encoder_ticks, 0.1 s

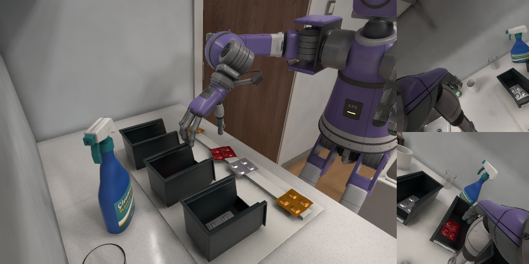R joints 107 53 -82 113 -125 80 -113, 539 -188 144, 1 0 -100, 99 -10 1, 87, tips 15 -4 124, 21 98 125, 4 98 125, -13 99 122. L joints 114 37 -46 94 63 -111 42, 543 184 363, 0 0 -100, -100 0 0, 96, tips 15 12 123, 21 -106 124, 4 -106 125, -13 -107 122. Torso joints 466. Base. Camera 926 232 492, -56 -65 -51, -76 65 0
3270,2655,1118,3337,630,2955,763,87,15,-4,124,21,98,125,4,98,125,-13,99,122,3344,2466,1522,3120,2759,790,2523,96,15,12,123,21,-106,124,4,-106,125,-13,-107,122,466,0,0,2048

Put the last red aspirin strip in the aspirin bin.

3306,2685,1107,3419,645,3030,863,88,15,-5,124,21,99,125,4,99,125,-13,99,122,3349,2464,1523,3118,2759,788,2522,96,15,12,123,21,-106,124,4,-106,125,-13,-107,122,464,0,0,2048
